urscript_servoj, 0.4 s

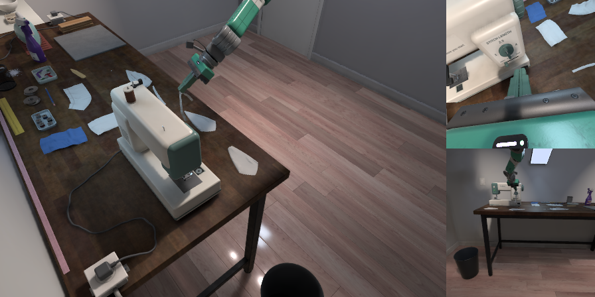R joints 91 68 -114 105 16 -42 -115, 506 -274 1101, 73 -21 -65, -27 -96 0, 0. Torso joints 432. Base. Camera 929 499 1686, -43 -55 -72, -78 62 0
servoj([1.5886, 1.1843, -1.9961, 1.8335, 0.2711, -0.7252, -2.0116])
rq_move(255)
set_torso([0.432])
set_base([0.000, 0.000, 0.0000])

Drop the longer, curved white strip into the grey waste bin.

set_base([-0.001, 0.116, -0.0015])
